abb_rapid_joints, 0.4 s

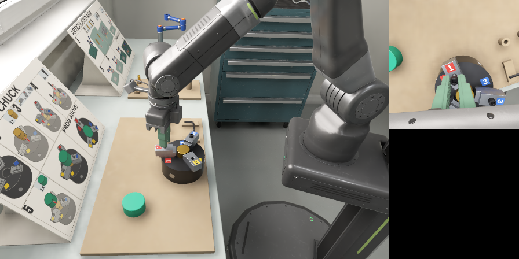R joints -31 40 91 0 48 -151, 502 191 122, 0 0 -100, 4 -100 0, 12. Torso joints 471. Base. Camera 275 678 602, 22 -74 -64, -95 -31 4
MoveAbsJ [-31.1,40.1,91.5,0.1,48.3,-151.4], vmax, fine, tool0;
g_MoveTo 11.7;
Set_torso [471.0];
Set_base [0.0,0.0,0.0];

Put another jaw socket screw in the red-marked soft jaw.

MoveAbsJ [-31.1,41.0,91.8,0.1,47.1,-151.4], vmax, fine, tool0;
g_MoveTo 0.0;
Set_base [-0.1,0.1,0.0];
